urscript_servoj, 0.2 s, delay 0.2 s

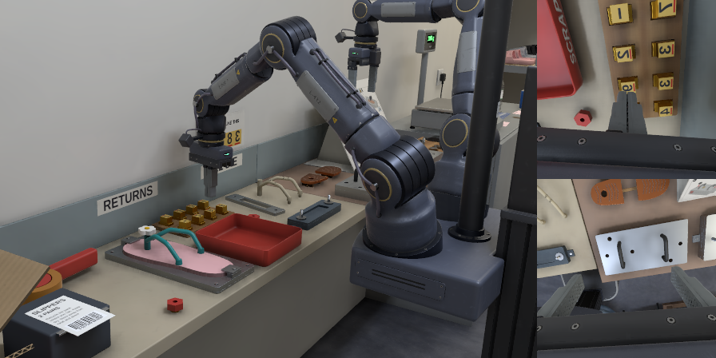R joints 18 13 13 79 -23 87 -5, 443 -364 1102, 0 0 -100, 0 -100 0, 110. L joints -14 51 -10 74 -14 59 98, 575 148 880, 0 0 -100, 99 -12 0, 0. Torso joints 490. Camera -426 1311 1351, 56 -78 -27, -81 -59 4
servoj([0.3225, 0.2211, 0.2266, 1.3763, -0.3983, 1.5160, -0.0861]) # right
rq_move(0) # right
servoj([-0.2426, 0.8852, -0.1805, 1.2882, -0.2447, 1.0354, 1.7095]) # left
rq_move(255) # left
set_torso([0.490])

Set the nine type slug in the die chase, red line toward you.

servoj([0.3227, 0.2203, 0.2266, 1.3770, -0.3980, 1.5160, -0.0863]) # right
servoj([-0.2494, 0.9280, -0.2281, 1.2876, -0.1999, 0.9890, 1.8744]) # left
rq_move(165) # left
